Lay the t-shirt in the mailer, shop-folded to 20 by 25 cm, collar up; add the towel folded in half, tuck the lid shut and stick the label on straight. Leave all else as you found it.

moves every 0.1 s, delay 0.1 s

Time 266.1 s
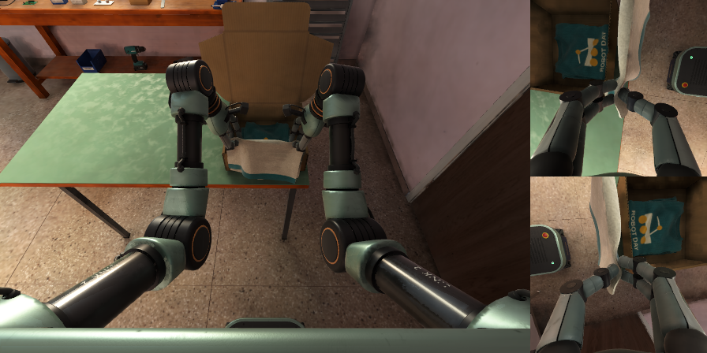C554 R522624371473594521507480598000t500492643i512508645m488509645e540606288 L478623371527594520504520402000t500507642i512490645m488490645e460605289 E500554

R500508498e501512503 L500508499e499512503
hold
L500499498
hold
hold
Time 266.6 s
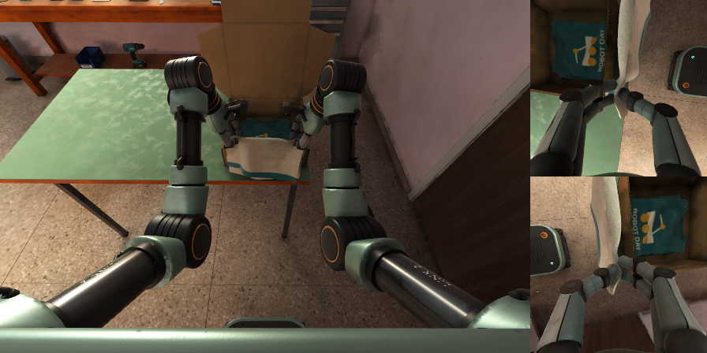C554 R522622371473594521507480598000t500492643i512508645m488509645e540607289 L478621371527594520504520402000t500507642i512490645m488490645e460606290 E500554

hold
hold
hold
R501499499
B504500500
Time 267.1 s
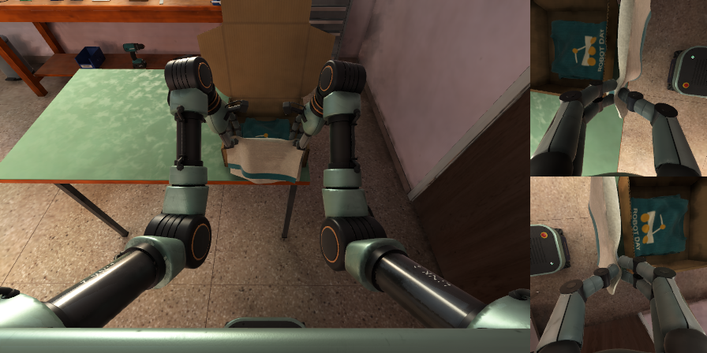C554 R522622371473594521507480598000t500492643i512508645m488509645e540607289 L478621371527594520504520402000t500507642i512490645m488490645e460606290 E500554

B514500500
B526500500
B537499500
B547499501
B552499501
